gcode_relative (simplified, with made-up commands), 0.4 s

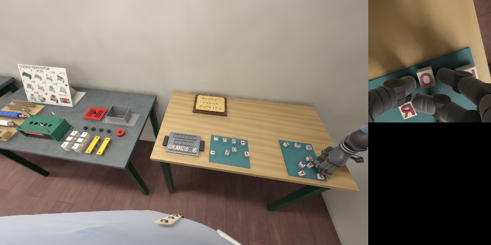R 691 -547 27, -1 1 -100, -98 21 1, 12, tips 0 -30 177, 15 19 178, -15 -11 160. Base. Camera 129 17 798, 60 22 -77, 34 -94 -1

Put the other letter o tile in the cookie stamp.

G91 G1 X0.0 Y0.0 Z0.0 A0.0 B0.0 C0.0 S6.1
M100 (thumb) 0.0 2.5 0.8
M100 (index) 0.0 -4.8 -0.7
